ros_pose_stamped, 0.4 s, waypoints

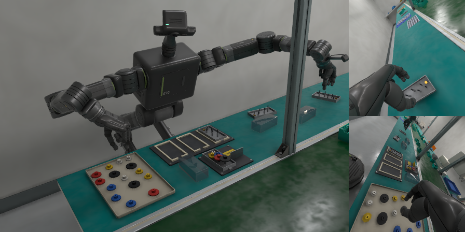R 503 -437 123, 1 0 -100, 37 93 0, 9, tips 15 30 124, 15 64 126, 6 44 74, -10 40 66, -22 39 59. L 524 640 69, 0 0 -100, 23 -97 0, 54, tips 14 -13 125, 23 -82 126, 6 -82 125, -10 -40 66, -21 -39 59. Base. Camera 1400 -755 661, -78 46 -43, 54 84 -7
right_pose: {position: {x: 0.5030, y: -0.4367, z: 0.1228}, orientation: {x: 0.188, y: 0.982, z: 0.000, w: 0.003}}
right_gripper: {position: 0.0088}
right_thumb: {thumb_x: 0.0148, thumb_y: 0.0300, thumb_z: 0.1242}
right_index: {index_x: 0.0152, index_y: 0.0639, index_z: 0.1258}
right_middle: {middle_x: 0.0061, middle_y: 0.0437, middle_z: 0.0745}
right_ring: {ring_x: -0.0098, ring_y: 0.0398, ring_z: 0.0660}
right_little: {little_x: -0.0217, little_y: 0.0392, little_z: 0.0594}
left_pose: {position: {x: 0.5243, y: 0.6402, z: 0.0694}, orientation: {x: -0.993, y: -0.115, z: 0.000, w: 0.002}}
left_gripper: {position: 0.0540}
left_thumb: {thumb_x: 0.0145, thumb_y: -0.0126, thumb_z: 0.1246}
left_index: {index_x: 0.0235, index_y: -0.0815, index_z: 0.1256}
left_middle: {middle_x: 0.0061, middle_y: -0.0815, middle_z: 0.1254}
left_ring: {ring_x: -0.0100, ring_y: -0.0401, ring_z: 0.0661}
left_little: {little_x: -0.0213, little_y: -0.0392, little_z: 0.0592}
base: {forward: 0.0000, left: 0.0000, turn_left: 0.000}

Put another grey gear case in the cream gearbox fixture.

right_pose: {position: {x: 0.5030, y: -0.4363, z: 0.1230}, orientation: {x: 0.188, y: 0.982, z: 0.002, w: 0.000}}
right_gripper: {position: 0.0093}
right_thumb: {thumb_x: 0.0149, thumb_y: 0.0296, thumb_z: 0.1238}
right_index: {index_x: 0.0153, index_y: 0.0636, index_z: 0.1253}
right_ring: {ring_x: -0.0098, ring_y: 0.0400, ring_z: 0.0659}
right_little: {little_x: -0.0215, little_y: 0.0394, little_z: 0.0591}
left_pose: {position: {x: 0.5239, y: 0.6418, z: 0.0661}, orientation: {x: -0.993, y: -0.115, z: 0.000, w: 0.002}}
left_gripper: {position: 0.0657}
left_thumb: {thumb_x: 0.0145, thumb_y: -0.0060, thumb_z: 0.1245}
left_index: {index_x: 0.0234, index_y: -0.0869, index_z: 0.1255}
left_middle: {middle_x: 0.0060, middle_y: -0.0870, middle_z: 0.1254}
left_ring: {ring_x: -0.0101, ring_y: -0.0402, ring_z: 0.0659}
left_little: {little_x: -0.0208, little_y: -0.0394, little_z: 0.0597}
base: {forward: 0.0000, left: -0.0001, turn_left: 0.000}
